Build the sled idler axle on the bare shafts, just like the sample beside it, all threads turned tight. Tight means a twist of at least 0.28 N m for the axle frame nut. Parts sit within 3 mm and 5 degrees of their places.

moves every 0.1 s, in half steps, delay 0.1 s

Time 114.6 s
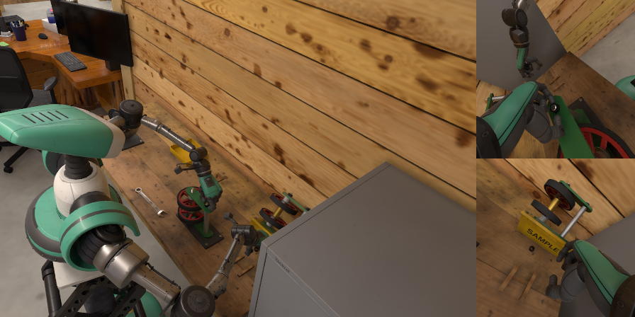C538 R538773460498600500577501564017t517525607i517569608m506544574r490540566l479539560e487714366 L488760502500600502431499572014t517474606i518433607m506456569r490459559l479461554e402688559

L497502501498428499500l500500501e488480504
L497502501500430500500i499500501r500500501l500500501
L497502501502424501500i499499501r500500501
L500502504503418499500
L501504503503412499500
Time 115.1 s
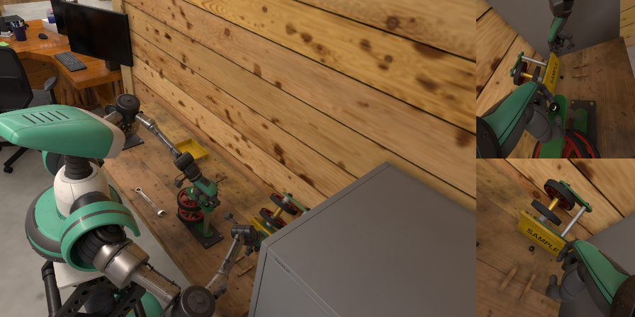C538 R538773460498600500577501564017t517525607i517569608m506544574r490540566l479539560e487714366 L487760502500600500401500512014t517474606i517433607m506456569r490459561l478460555e401687560

L499504502503400499500
L498504503503386499500e571522459
L498504503503380499500i499498502
L499502502504380500500t500497501i500502502m500500505r500501505l501501504
L498502499503380502500t500496501i500504501e581534427
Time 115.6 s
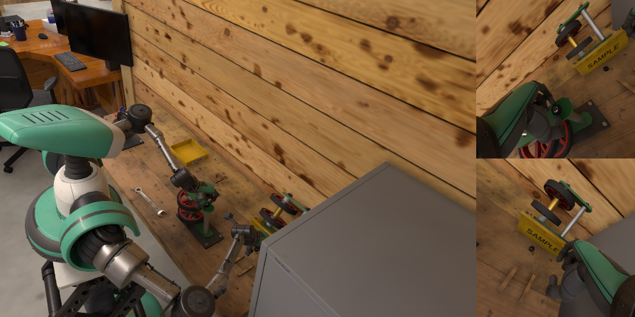C538 R538773460498600500577501564017t517525607i517569608m506544574r490540566l479539560e487714366 L487760502501600500437501422014t517474606i517434607m506456570r490459562l479461556e418694549

L498502496502392501500t501500500i500504500e571508428
L498504499502434501500t502498499i500501499
L499502502502486504500t502495498i501503498m500500498r500500498l500499499
L500502504500546504500t502491497i501506497m500500497r500500497l500500497e478482524
L501504505500594504500t502491497i501506497m500500497l501500497
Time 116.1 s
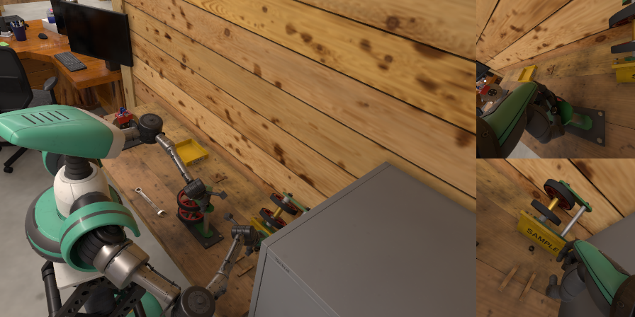C538 R538773460498600500577501564017t517525607i517569608m506544574r490540566l479539560e487713366 L487761501501600500468501405008t517471605i518439606m506456572r490460564l479461558e425693542

L500502507500614504500t502490497i501506498m500500497r500500497l501500497
L499502506498618503500m500500497r500500497
L500502507498618503500t499491498i501505499m500500497l500500498
L501502505499616502500i501506498m500500497r499500497l500500498e422480549
L500502504497604501500t498493497m500500497l500500498
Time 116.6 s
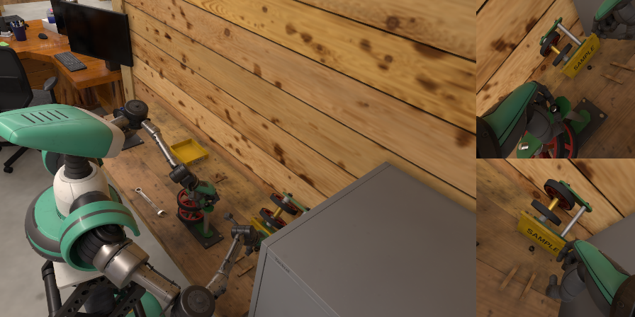C538 R538773460498600500577501564017t517525607i517569608m506544574r490540566l479539560e487713366 L487760502500600501402500482005t519468606i519440606m506456567r490460560l479461554e406687557

L500502504497592501500m500500497r500499497l500499498
L501502503497584501500t499495497m500500497
L500500504497576501500t499496498i501506498m500499498r500499498l500499499
L501500503497570501500r499499499l500499499
L501500503500570500500t498496498m500499499
